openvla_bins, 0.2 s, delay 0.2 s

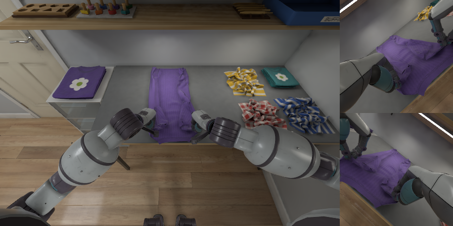R 132 80 687, -2 50 86, -20 -85 49, 0, tips 19 53 153, 31 61 154, 6 63 155. L -97 75 692, 1 57 82, -20 80 -56, 0, tips 24 -49 154, 27 -69 154, 10 -64 156. Base. Head 0 54. Camera 1487, 0 -58 -81

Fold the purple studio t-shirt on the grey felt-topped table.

128 123 123 128 128 128 0 128 128 128 128 128 128 128 128 128 126 123 123 130 129 129 0 128 128 128 128 128 128 128 128 128 128 128 128 128 128
